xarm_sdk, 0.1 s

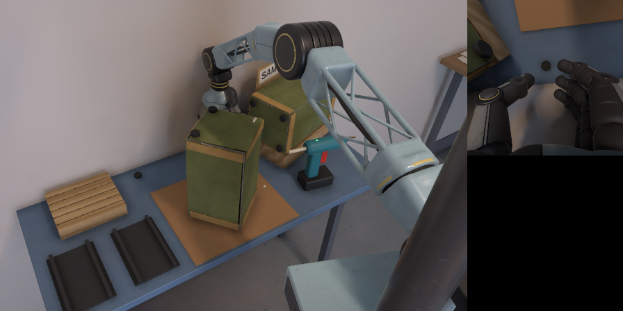R 924 227 83, 0 -3 -100, -20 98 -3, 36, tips 0 -31 176, 30 29 178, 0 29 178, -30 29 178. Base. Camera -243 426 986, 74 -16 -65, -19 -98 3
arm.set_servo_cartesian([924.3, 226.9, 83.1, -178.4, -0.1, -168.2])
arm.set_gripper_position(202)
arm.move_thumb(0.0, -30.8, 175.7)
arm.move_index(30.3, 28.7, 178.3)
arm.move_middle(0.0, 28.8, 178.4)
arm.move_ring(-30.3, 29.1, 177.9)
base.move(0.0, 0.0, 0.0)

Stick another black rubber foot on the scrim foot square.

arm.set_servo_cartesian([923.4, 225.1, 78.0, -179.8, -0.1, -168.1])
arm.move_thumb(0.0, -30.1, 175.0)
arm.move_index(30.3, 28.6, 178.4)
arm.move_middle(0.0, 28.7, 178.4)
arm.move_ring(-30.3, 29.6, 178.1)
base.move(-0.1, 0.0, 0.0)
